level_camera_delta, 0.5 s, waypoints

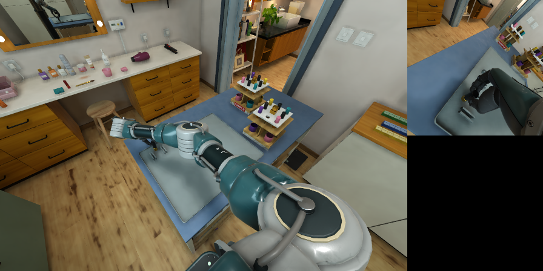R -255 639 498, 0 100 0, 66 0 75, 12, tips 16 33 124, 23 59 125, 6 60 125, -10 41 61, -21 40 55. Base. Head -39 48. Camera 712, 1 76 65, 100 -2 0

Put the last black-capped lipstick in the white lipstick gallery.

R563444512501512500488t502517494i499493497m500490496r500501495l500501497 B500500500
